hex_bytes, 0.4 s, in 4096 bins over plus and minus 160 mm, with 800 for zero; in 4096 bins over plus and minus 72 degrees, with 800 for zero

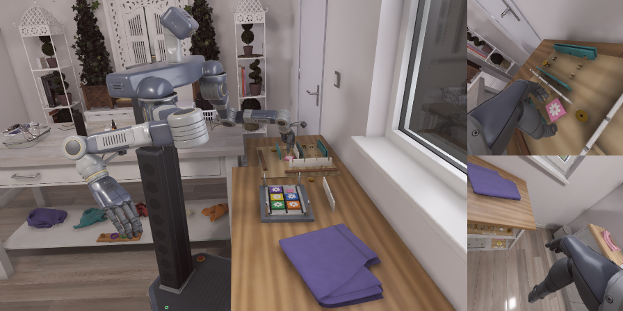R -328 500 726, 0 100 0, 79 0 -61, 96, tips 15 -12 123, 21 106 124, 4 106 125, -13 107 122, -28 104 102. L 274 672 1617, 0 100 -1, -36 -1 -93, 58, tips 15 -10 124, 24 -83 125, 6 -83 125, -10 -40 66, -21 -39 60. Base. Camera 755, -2 40 92, 100 5 0

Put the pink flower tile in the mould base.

8008008008008008000008008008008008008008008008008008008008008008007F074895B8068027B562D800800800800800800800800800800800800800800800800800800
